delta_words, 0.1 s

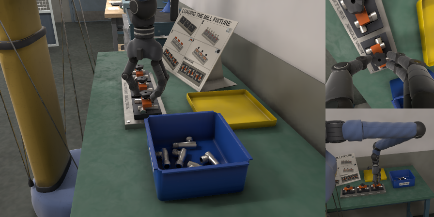R -53 366 793, 0 100 1, 96 0 -28, 38, tips 0 -32 176, 15 28 177, -15 29 177. Base. Camera 456, 0 47 88, 100 0 0

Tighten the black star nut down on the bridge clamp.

R away 1 ccw 24 open 1t500500500i500501500m500501500 B500500500
